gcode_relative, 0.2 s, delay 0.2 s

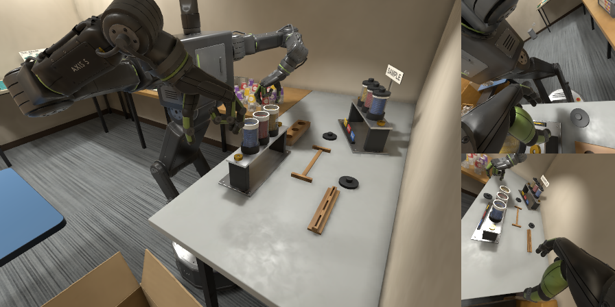R 401 -370 365, 0 -1 -100, 46 89 -1, 77, tips 15 1 124, 24 92 125, 6 93 126, -10 40 66, -21 39 59. L 218 222 214, 0 -1 -100, 87 50 0, 57, tips 15 -11 124, 24 -82 125, 6 -83 125, -10 -40 66, -22 -39 59. Base. Camera 683 -685 573, -52 67 -53, 81 58 -6

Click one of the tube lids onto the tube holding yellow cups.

T1 G91 G1 X-0.3 Y0.3 Z0.2 A0.0 B0.0 C0.0 S76.4
T2 G91 G1 X-9.8 Y14.8 Z-33.5 A0.0 B0.0 C0.0 S57.1
